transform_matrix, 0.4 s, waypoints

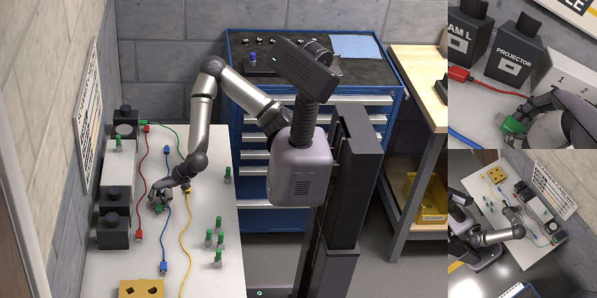R 455 -43 17, 12 32 -94, 94 -34 0, 15, tips 13 26 104, 20 53 105, 6 53 104, -8 34 52. Base. Camera 393 1214 1311, -8 -76 -64, -100 6 5
matrix: 0.319 0.941 0.116 0.455 0.884 -0.339 0.321 -0.043 0.341 0.000 -0.940 0.017; gripper: 0.015; thumb: 0.013 0.026 0.104; index: 0.020 0.053 0.105; middle: 0.006 0.053 0.104; ring: -0.008 0.034 0.052
base: 0.000 0.000 0.000

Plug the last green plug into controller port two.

matrix: 0.464 0.869 0.168 0.464 0.817 -0.494 0.299 -0.063 0.343 -0.001 -0.939 0.066; gripper: 0.000; thumb: 0.015 0.045 0.097; index: 0.018 0.042 0.102; middle: 0.005 0.044 0.100; ring: -0.008 0.034 0.049
